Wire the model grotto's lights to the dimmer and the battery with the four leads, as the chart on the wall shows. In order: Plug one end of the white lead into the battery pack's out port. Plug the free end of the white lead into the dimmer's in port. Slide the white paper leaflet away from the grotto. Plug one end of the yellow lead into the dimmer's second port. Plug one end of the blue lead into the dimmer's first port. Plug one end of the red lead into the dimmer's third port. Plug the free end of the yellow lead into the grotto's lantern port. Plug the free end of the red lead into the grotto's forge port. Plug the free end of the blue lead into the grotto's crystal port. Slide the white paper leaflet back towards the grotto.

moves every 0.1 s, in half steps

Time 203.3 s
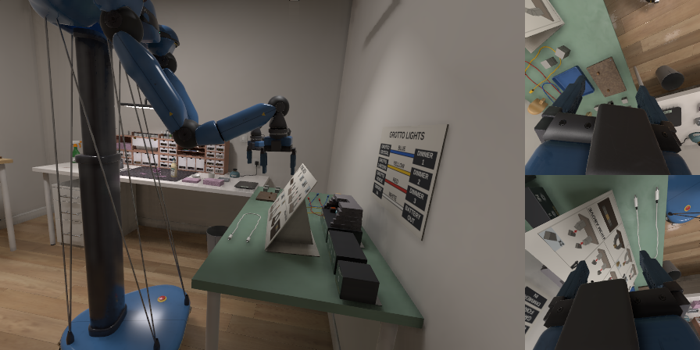C511 R518545461510599508404507526094e438515450 L495557585506600500428504569094e417519564

R500500500500500500460
R490504503500500500460
R479512508499500502460
R456526521495500504500
R432542532493500506460
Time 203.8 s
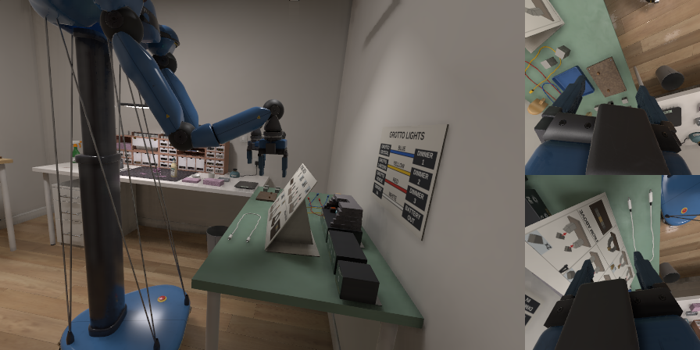C511 R511549465508600505404506526068e434517451 L495558585506600500428504569094e417519564

R415552539492498509460 L498498501
R414552541492498509462
R428542533493500506500
R452530522495500505500
R476516511
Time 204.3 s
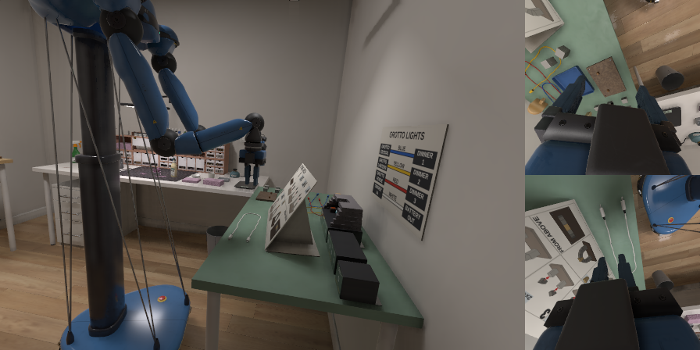C511 R494560473502600499403502525022e418524454 L495557585506600500428504569094e417519564

R492506502
hold
hold
hold
B502499500
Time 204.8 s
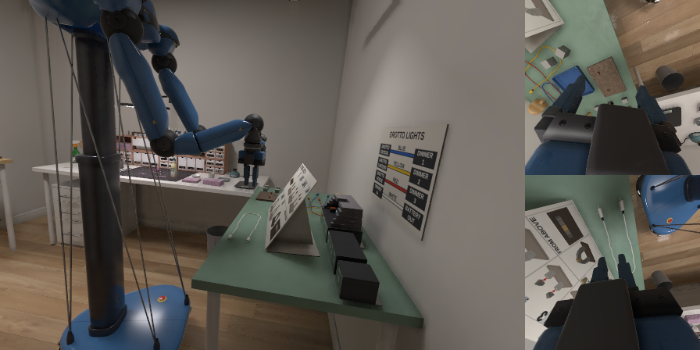C511 R493561473501600499403502525022e418524454 L495557585506600500428504569094e417519564

B507495500
B514490500
B520485500
B525482501
B528480501
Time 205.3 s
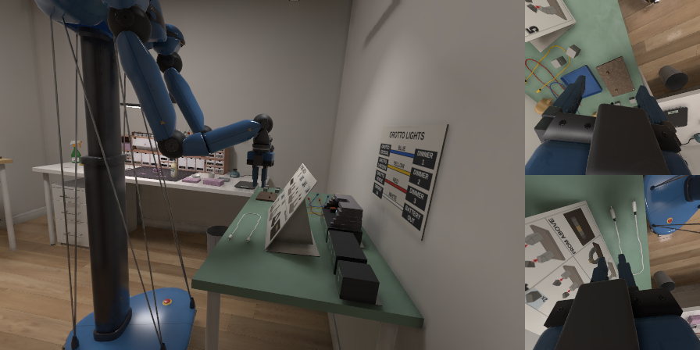C511 R503561467502600499403502525022e427524449 L505557579506600500427504569094e426519559

B530480500
B529480500
B526481501
B521484501
B516489500
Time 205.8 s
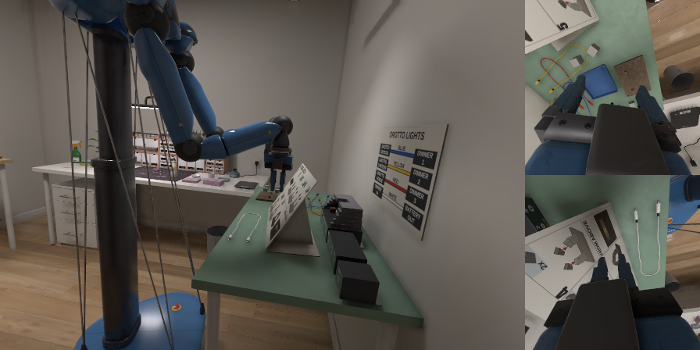C511 R519561459501600500403501525022e443524440 L521558571506600500427504569094e442519550

B510493500
hold
hold
R495496504
hold
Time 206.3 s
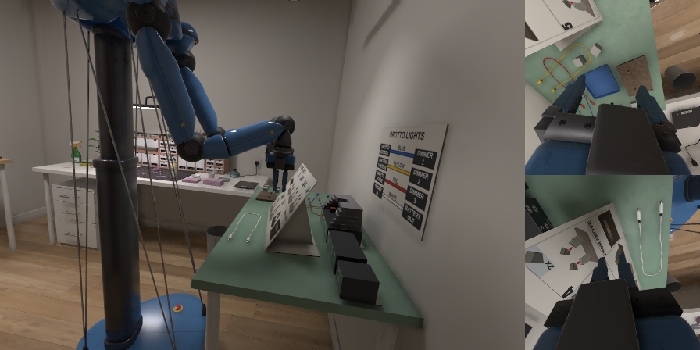C511 R520560458502600499403502525022e445524438 L522557570506600500427504569094e444519549

hold
hold
hold
hold
hold
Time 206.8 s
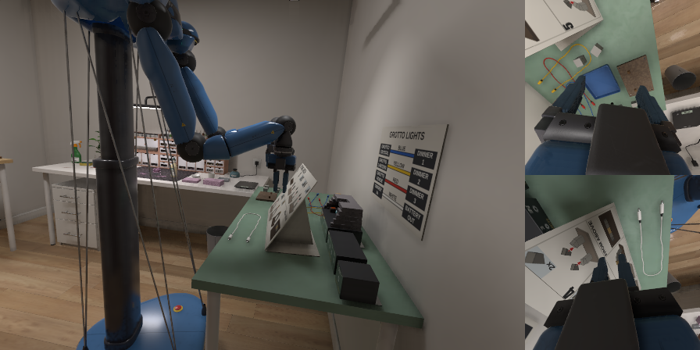C511 R521561458501600500403501525022e445524438 L522557570506600500427504569094e444519549

R488506501498500501500
R475518501494498502500
R456536498490496503500
R437552499485496504500
R423562499481496505500
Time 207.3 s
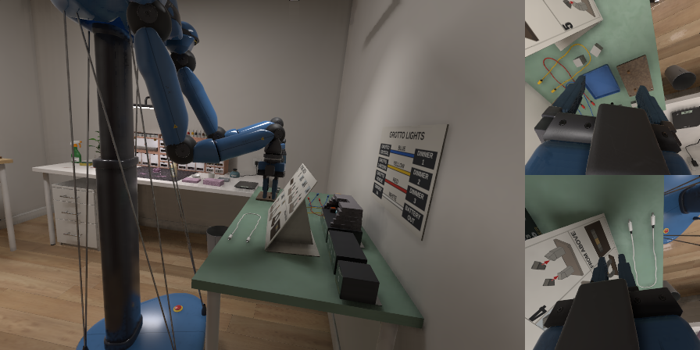C511 R511568458499600492403501523022e438526438 L522557570506600500427504569094e444519549

R413568500481496505500
R410570499480494504500
R410570499478494504500
R415568499479494506500
R425564501483496505500
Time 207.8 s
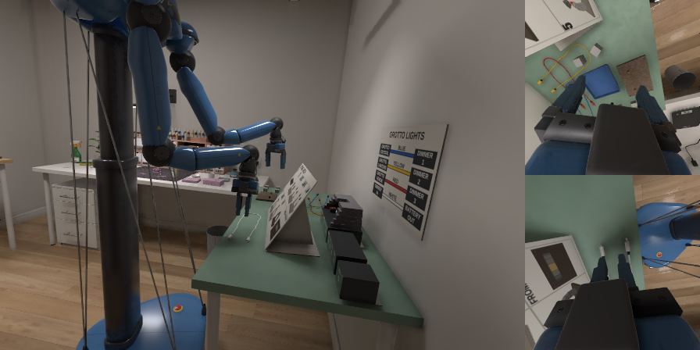C511 R485589458496595471401501517022e421529434 L522557570506600500427504569094e444519549

R444556499487496504500
R462544498492498502500
R479530500496498501500
R494516502
hold
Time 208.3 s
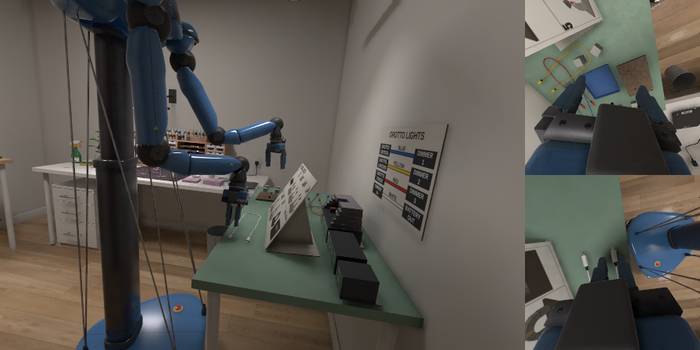C511 R478598458495593465401500515022e418529432 L522557570506600500427504569094e444519549

R500500500
R500500500
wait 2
R498508501
R498520499500502500500
R498534499
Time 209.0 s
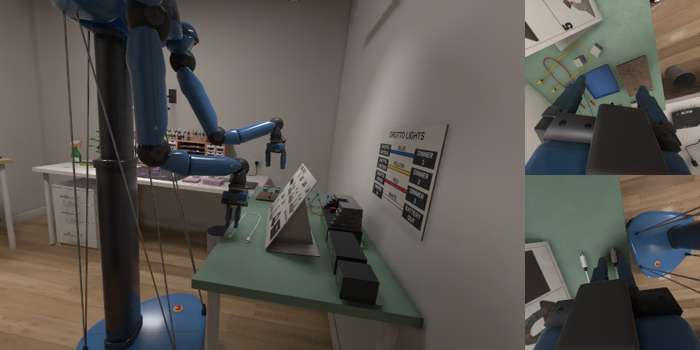C511 R478600458495594465401500515022e418529432 L522557570506600500427504569094e444519549

R498544501
R498538501
R498526501500500500478
R500512500
hold
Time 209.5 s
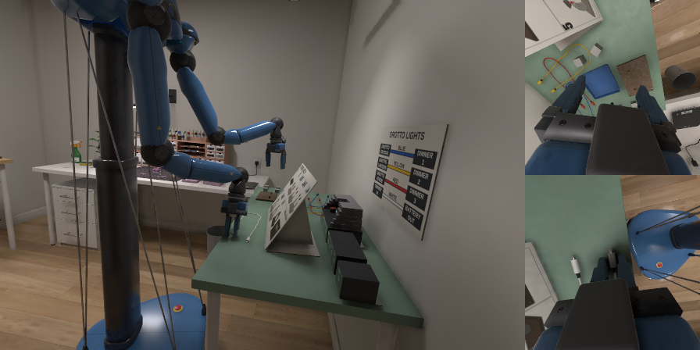C511 R478609458494593465401500516022e420529433 L522557570506600500427504569094e444519549

hold
hold
hold
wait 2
R501496496
R504492491
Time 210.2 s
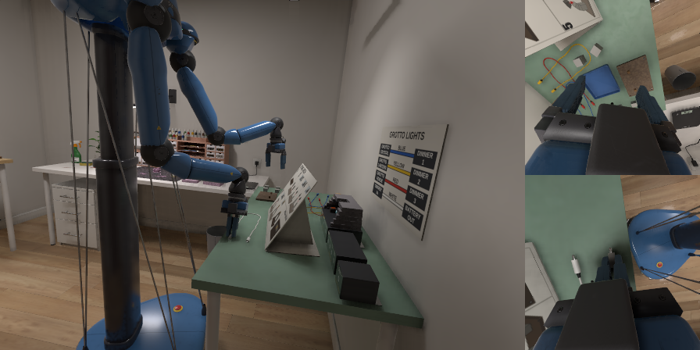C511 R478608458495594465401500516011e420529433 L522557570506600500427504569094e444519549

R509488481
R515482471
R522476460
R527470449
R532470439
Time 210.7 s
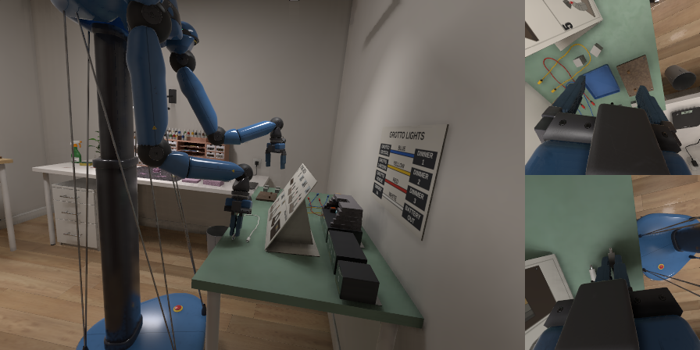C511 R483603449494594465401500516011e418529432 L522557570506600500427504569094e444519549

R537472431
R539478424
R540486420
R540494420
R541498420
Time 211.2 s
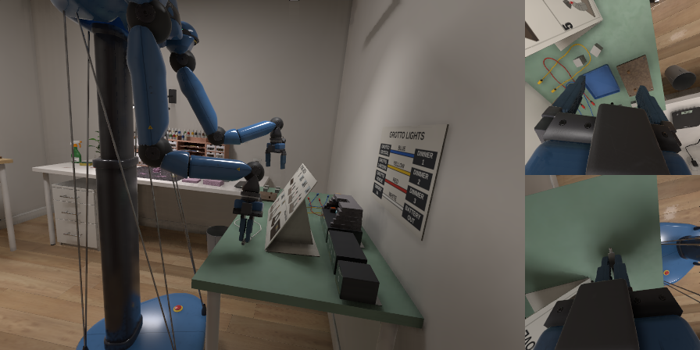C511 R493598428494594466401500516011e420529431 L522557570506600500427504569094e444519549

R541500420
R542500421
R546498422
R549498426500496500500
R552500435500484500500
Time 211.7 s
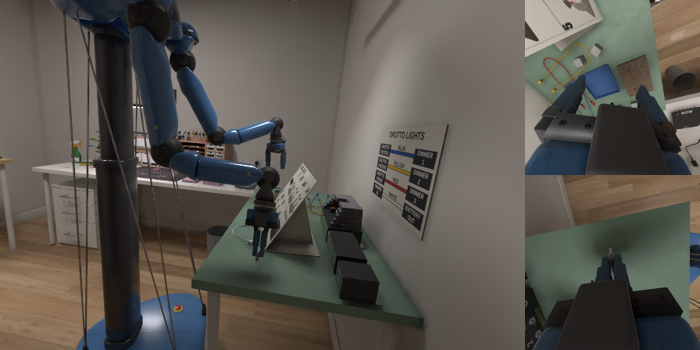C511 R505598406494594466401500515011e430528430 L522557570506600500427504569094e444519549

R554500447498470499500
R546498464498448499500
R538498479499428498500
R532498487499420498500
R530500489500420500500
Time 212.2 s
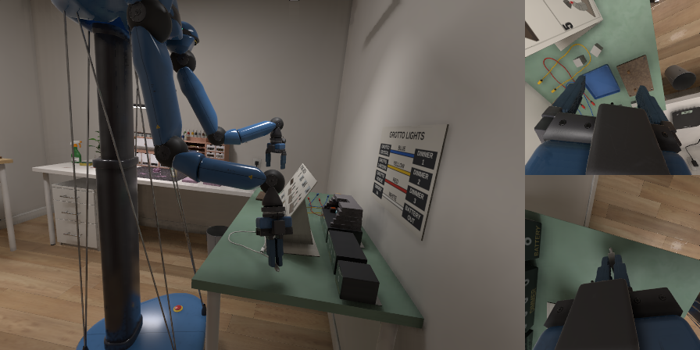C511 R517598397513594467407500463011e432528428 L522557570506600500427504569094e444519549

R533502493500418500500
R536504494500418500500
R540506495500422500500
R545508496500426500500
R553510495499432498500
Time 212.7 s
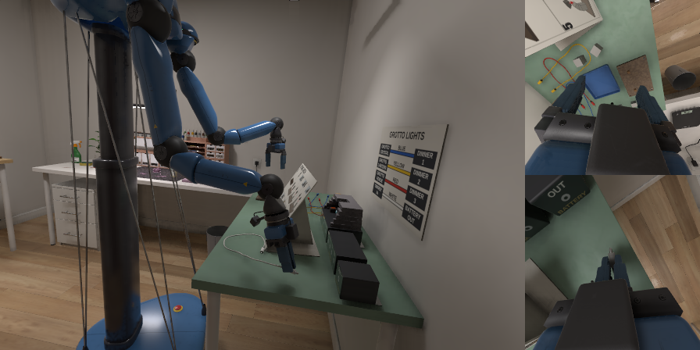C511 R528600395532594485457500410011e434527426 L522557570506600500427504569094e444519549

R560510498499442498500
R563508501500464500500
R561506503500484500500
R553502504
R543500504
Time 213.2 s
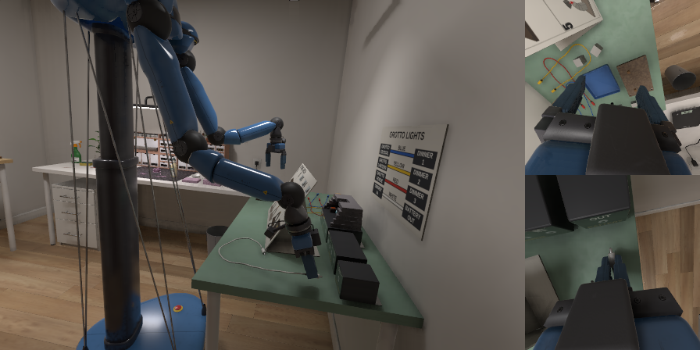C511 R544602395535593495485500401011e450522420 L522557570506600500427504569094e444519549

R528498502
R515498502
hold
hold
hold
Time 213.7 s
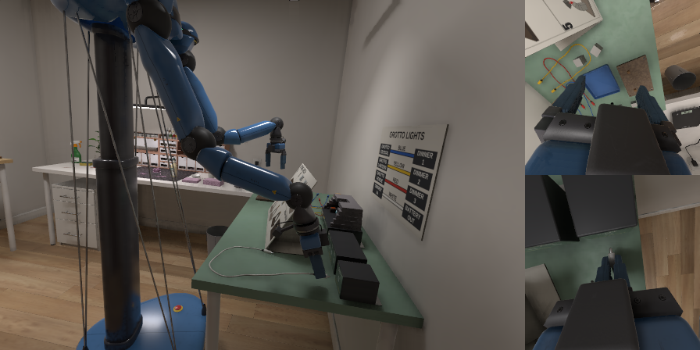C511 R548602396536593495485500401011e455520420 L522557570506600500427504569094e444519549

hold
hold
hold
hold
R501500498
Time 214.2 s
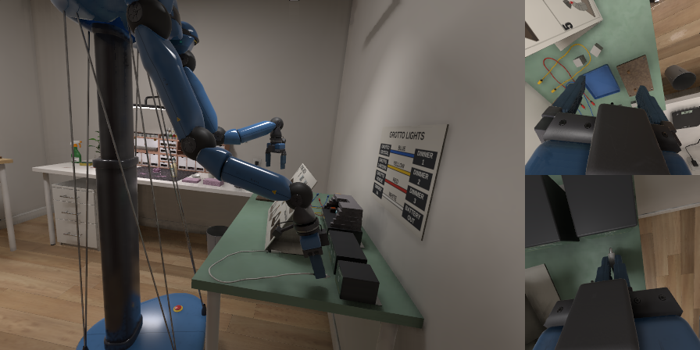C511 R548602396536593495485500401011e455520420 L522557570506600500427504569094e444519549

R505502495
R507500496
R510500497
R510500499
R510500499
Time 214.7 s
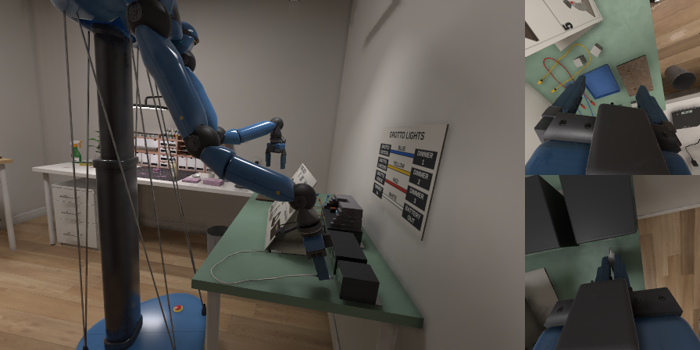C511 R551603395536593495485500401011e458518419 L522557570506600500427504569094e444519549

R512498499
R510498497
R510500497
R510500499
R512498499
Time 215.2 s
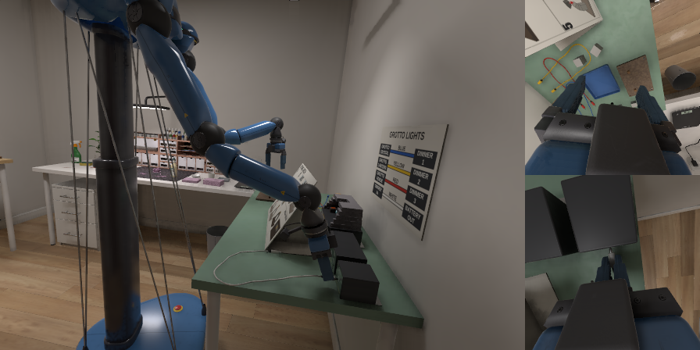C511 R554603395536593495485500401011e462516418 L522557570506600500427504569094e444519549

R510498499
R512498497
R513498496
R515498496
R520498496
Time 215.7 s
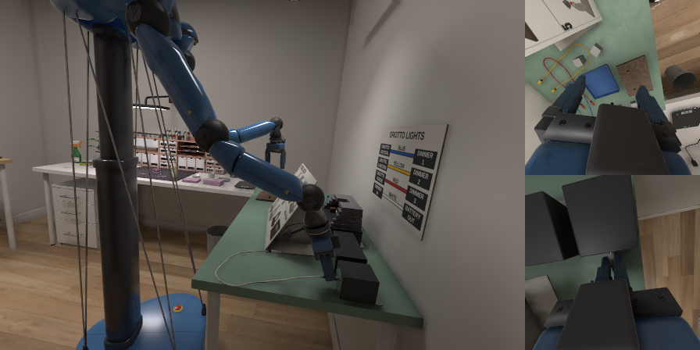C511 R555603394534594495485500401011e466513417 L522557570506600500427504569094e444519549

R524498495
R526496495
R526496495
hold
hold
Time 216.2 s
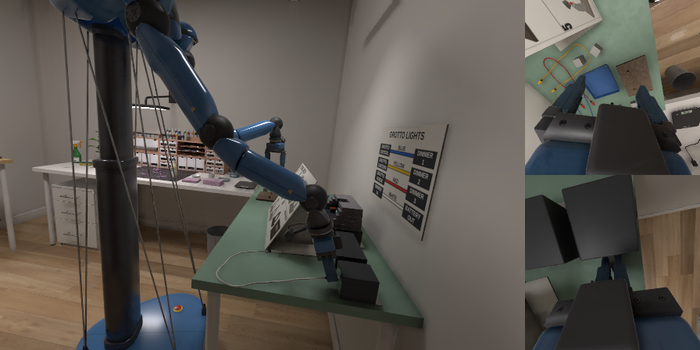C511 R556603394533594495485500401011e469511416 L521557570506600500427504569094e444519549

hold
R508496498
R496496499
R494496500
hold
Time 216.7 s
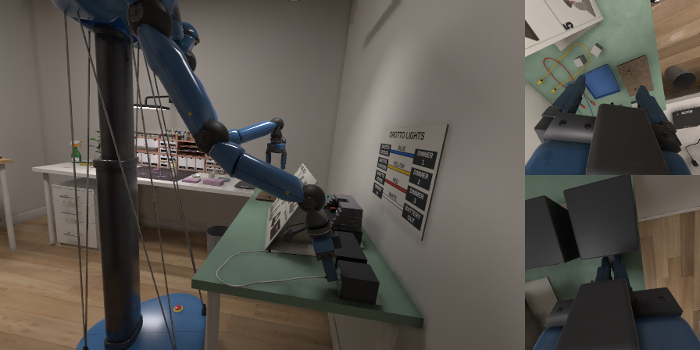C511 R556603394535593495485500401011e465514417 L523558570506600500427504568094e444519549

hold
hold
R498498501 B500500500
hold
hold
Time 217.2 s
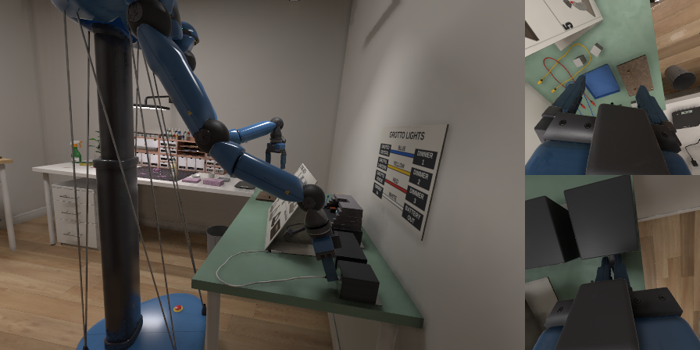C511 R556602394536593495485500401011e465514417 L522557570506600500427504568094e444519549

R498498501
R498498501500500500514
R498498501500500500512
hold
hold
hold
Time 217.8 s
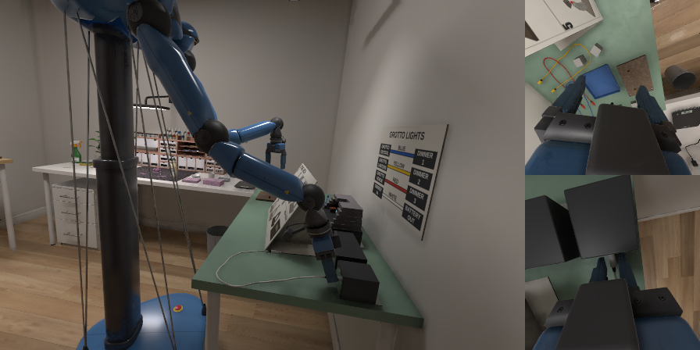C511 R556602394536593495485500401023e465514417 L522557570506600500427504568094e444519549

R496492499
R490482501
R483472505
R474464510501498502500
R461470524499494504500
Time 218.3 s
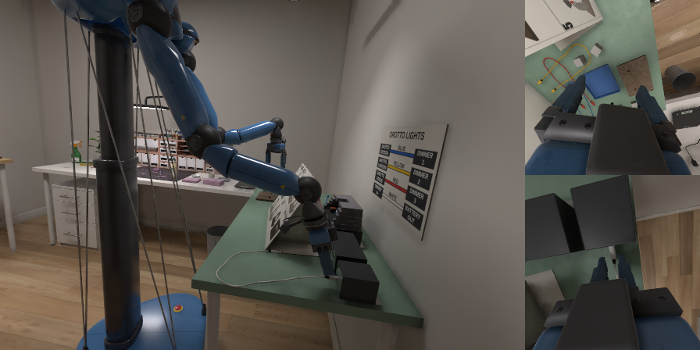C511 R552597395535593495485500401023e458519419 L522557570506600500427504568094e444519549

R449486540500490506500
R433500557500486508500
R418504569501482510500
R409506576501480510500
R407506576501480510500
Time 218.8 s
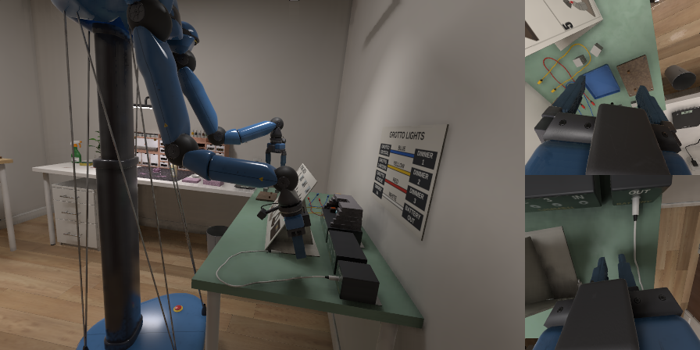C511 R536595409529596499497500400023e439526426 L522557570506600500427504568094e444519549

R407506576501480512500
R409504576499480513500
R413506573499482511500
R419508567501482510500
R436512554500486508500
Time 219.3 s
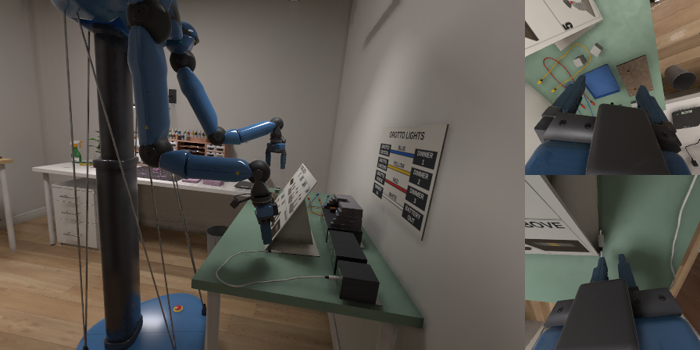C511 R511596429520598502515499401023e419529431 L522557570506600500427504568094e444519549

R455518538500490506500
R474518520
R491514507
hold
hold
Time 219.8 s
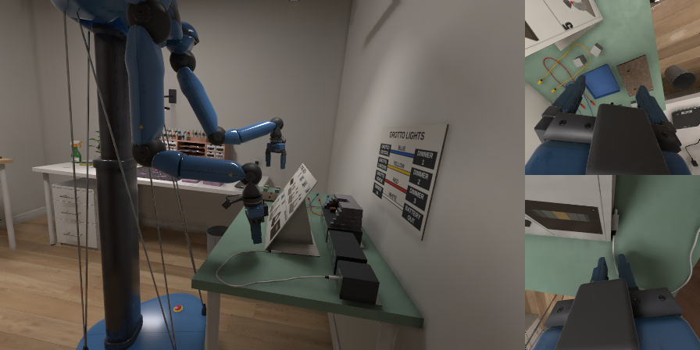C511 R503600436516599503521500402023e415529431 L522557570506600500427504568094e444519549

R500500500
hold
hold
R500502500500502500500
R502506499500506500500
R504516499500510500500
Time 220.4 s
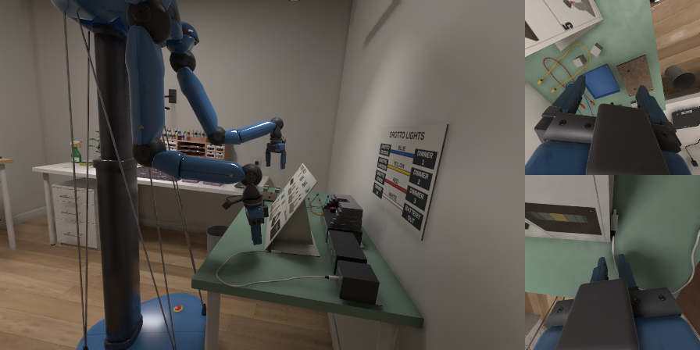C511 R503601436516599503518500402023e415529431 L522557570506600500427504568094e444519549

R503526497500510500500
R501532498500508500500
R502532499
R500526500
R500516500500500500478
